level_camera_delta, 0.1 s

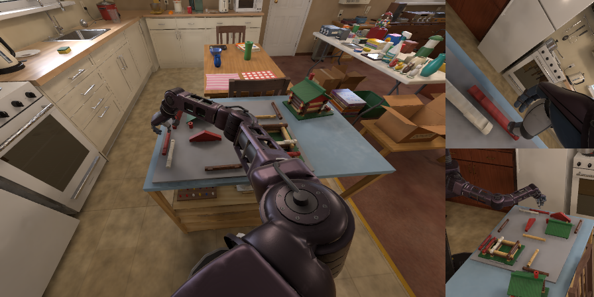R -266 460 499, -2 98 19, -100 0 -9, 26, tips 13 20 105, 20 59 105, 5 58 106, -8 34 56, -18 33 50. Base. Head -45 49. Camera 1356, 0 76 65, 100 0 0

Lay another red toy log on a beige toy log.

R496516504501500499501t500500500i500501500m500500500l500500499 B500500500
